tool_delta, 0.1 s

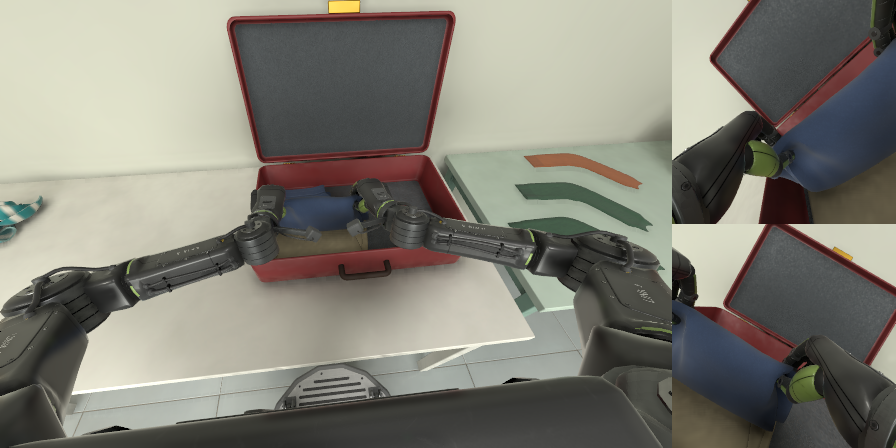R 51 475 450, -30 84 45, -17 -51 84, 0, tips 16 45 121, 18 62 126, 4 58 125, -12 54 120, -28 55 109. L -150 475 430, -12 85 51, 0 51 -86, 0, tips 20 -43 123, 16 -60 126, 3 -55 125, -12 -51 121, -27 -53 109. Base. Head -6 52. Camera 615, 0 79 62, 100 0 0

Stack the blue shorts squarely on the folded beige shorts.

R501487504510500501500t503525486i501477491m500491496r500500500l500500500 L501513504490500501500t500470483i504523491m502508496r500500500l500500500 B500500500 E501500
